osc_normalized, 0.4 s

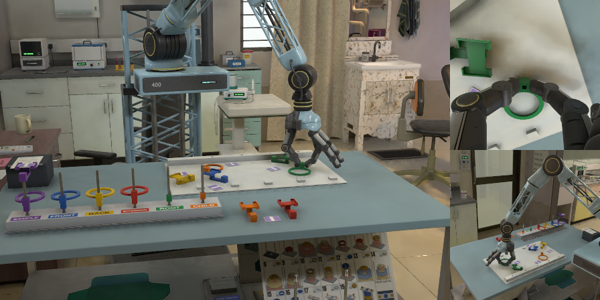R 608 357 32, 1 3 -100, 61 79 3, 9, tips 0 -18 174, 30 118 163, 0 14 176, -30 118 163. Base. Camera 2092 -330 524, -93 26 -27, 27 96 -1

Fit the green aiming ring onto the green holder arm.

[0.104, -0.197, 0.277, -0.006, 0.001, -0.266, 1.00, 0.000, 0.000, 0.000, 0.000, -0.058, 0.039, 0.000, 0.000, 0.000, 0.000, -0.058, 0.039, 0.000, 0.000, 0.000]
